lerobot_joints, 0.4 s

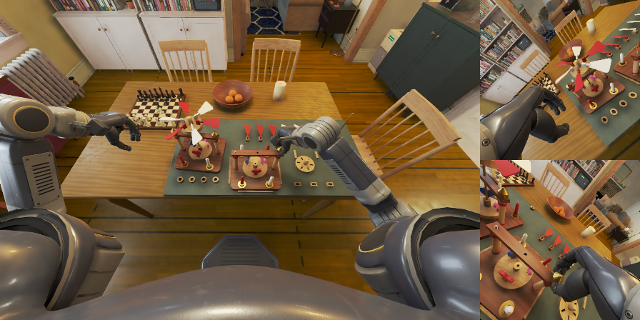R joints 57 47 -80 113 33 -81 32, 474 -161 198, -2 2 -100, 98 18 -1, 19, tips 14 29 125, 24 62 126, 7 65 125, -10 43 56, -22 41 51. L joints 76 53 -48 117 61 -102 3, 413 340 316, 0 0 -100, -99 17 0, 23, tips 15 -27 125, 24 -66 125, 6 -66 125, -10 -40 66, -21 -39 59. Torso joints 615. Base. Head 0 58. Camera 102 1 712, 53 0 -85, 0 -100 0
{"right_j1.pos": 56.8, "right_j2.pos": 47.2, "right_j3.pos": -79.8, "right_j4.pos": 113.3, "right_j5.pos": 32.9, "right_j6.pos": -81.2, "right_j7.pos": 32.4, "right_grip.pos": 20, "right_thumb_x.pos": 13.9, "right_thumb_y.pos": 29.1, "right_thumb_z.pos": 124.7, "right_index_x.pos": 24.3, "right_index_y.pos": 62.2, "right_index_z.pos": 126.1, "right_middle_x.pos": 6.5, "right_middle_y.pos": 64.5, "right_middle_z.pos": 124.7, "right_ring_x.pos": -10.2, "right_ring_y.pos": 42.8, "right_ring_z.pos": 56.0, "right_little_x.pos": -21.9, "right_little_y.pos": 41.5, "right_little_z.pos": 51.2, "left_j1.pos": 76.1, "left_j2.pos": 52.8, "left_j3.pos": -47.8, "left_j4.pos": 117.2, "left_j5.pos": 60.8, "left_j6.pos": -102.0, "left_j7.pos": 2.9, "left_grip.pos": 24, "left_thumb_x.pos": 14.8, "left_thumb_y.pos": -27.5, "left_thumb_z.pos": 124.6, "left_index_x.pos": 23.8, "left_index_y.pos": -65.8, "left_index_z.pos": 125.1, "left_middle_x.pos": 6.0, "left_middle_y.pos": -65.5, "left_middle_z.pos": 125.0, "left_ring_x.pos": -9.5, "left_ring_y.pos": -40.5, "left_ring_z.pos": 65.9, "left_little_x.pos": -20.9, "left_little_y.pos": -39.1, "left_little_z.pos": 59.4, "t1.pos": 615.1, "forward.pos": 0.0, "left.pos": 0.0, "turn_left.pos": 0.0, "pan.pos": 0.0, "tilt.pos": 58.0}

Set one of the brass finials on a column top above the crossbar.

{"right_j1.pos": 56.4, "right_j2.pos": 47.6, "right_j3.pos": -79.3, "right_j4.pos": 113.5, "right_j5.pos": 33.2, "right_j6.pos": -81.6, "right_j7.pos": 32.6, "right_grip.pos": 5, "right_thumb_x.pos": 16.9, "right_thumb_y.pos": 42.1, "right_thumb_z.pos": 120.7, "right_index_x.pos": 22.3, "right_index_y.pos": 54.3, "right_index_z.pos": 123.5, "right_middle_x.pos": 6.4, "right_middle_y.pos": 59.7, "right_middle_z.pos": 122.9, "right_ring_x.pos": -10.6, "right_ring_y.pos": 42.3, "right_ring_z.pos": 55.6, "right_little_x.pos": -21.2, "right_little_y.pos": 40.6, "right_little_z.pos": 51.4, "left_j1.pos": 76.1, "left_j2.pos": 52.8, "left_j3.pos": -47.7, "left_j4.pos": 117.3, "left_j5.pos": 60.9, "left_j6.pos": -102.1, "left_j7.pos": 2.9, "left_grip.pos": 24, "left_thumb_x.pos": 14.9, "left_thumb_y.pos": -27.3, "left_thumb_z.pos": 124.5, "left_index_x.pos": 23.8, "left_index_y.pos": -65.7, "left_index_z.pos": 125.0, "left_middle_x.pos": 6.0, "left_middle_y.pos": -65.4, "left_middle_z.pos": 125.0, "left_ring_x.pos": -9.6, "left_ring_y.pos": -40.5, "left_ring_z.pos": 65.6, "left_little_x.pos": -20.7, "left_little_y.pos": -39.1, "left_little_z.pos": 59.5, "t1.pos": 615.1, "forward.pos": 0.1, "left.pos": 0.0, "turn_left.pos": 0.0, "pan.pos": 0.0, "tilt.pos": 58.0}
